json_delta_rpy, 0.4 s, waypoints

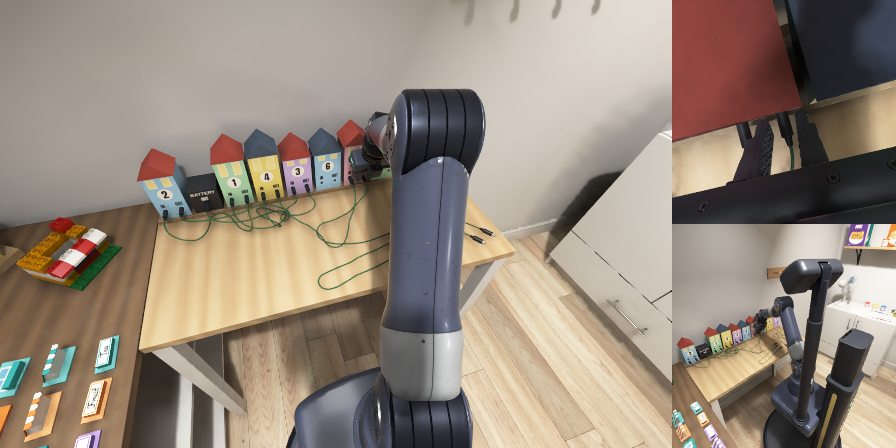R 657 -144 49, 42 0 -91, -1 -100 0, 24. Base. Head -16 48. Camera 17 131 601, 64 -19 -74, -28 -96 0

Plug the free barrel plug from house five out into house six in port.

{"arm": {"position": {"x": -28.7, "y": -2.0, "z": 18.4}, "rotation": {"roll": 0.0, "pitch": 0.1, "yaw": -8.2}, "grip": 0.26}, "base": {"forward": -0.3, "left": 0.0, "turn_left": 0.0}, "head": {"pan": 0.6, "tilt": 0.0}}
